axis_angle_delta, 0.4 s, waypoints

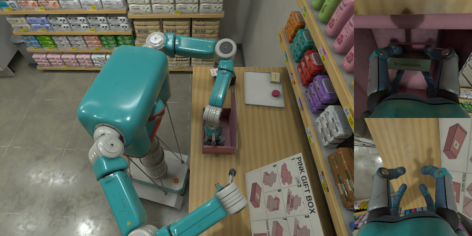R 473 -281 1032, 0 22 -98, 69 -70 -16, 44, tips 0 -29 123, 29 0 123, 0 29 123, -29 0 123. L 386 38 895, 11 0 -99, -55 -84 -6, 62, tips 0 37 123, 37 0 123, 0 -38 123, -37 0 123. Base. Camera 388 -497 1891, -19 51 -84, 96 27 -5

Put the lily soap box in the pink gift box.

right position: 0.0 -0.1 0.0; rotation: -0.38 -0.75 0.53 0.6; gripper: 4.5; thumb: 0.0 -0.1 0.0; index: 0.1 0.0 0.0; middle: 0.0 0.0 0.0; ring: -0.1 0.0 0.0
left position: 0.1 0.0 1.1; gripper: 6.2; thumb: 0.0 0.1 0.0; index: 0.1 0.0 0.0; middle: 0.0 0.1 0.0; ring: -0.1 0.0 0.0
base: -0.1 0.0 0.0
